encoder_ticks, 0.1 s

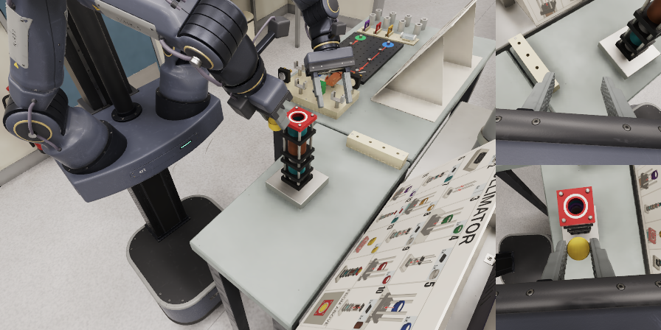R joints -56 48 -44 73 41 71 98, 487 112 252, -1 46 -89, 100 3 0, 29. L joints -2 19 -50 114 65 51 53, 444 358 136, 58 -40 -70, -57 -82 0, 59. Torso joints 584. Base. Camera 834 -220 630, -56 41 -72, 67 74 -9
1405,2589,1548,2881,2511,2857,3158,29,2021,2268,1476,3342,2782,2631,2648,59,584,0,0,2048

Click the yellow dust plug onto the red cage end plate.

1409,2593,1553,2854,2508,2878,3161,0,2021,2268,1476,3342,2782,2631,2648,59,584,0,0,2048
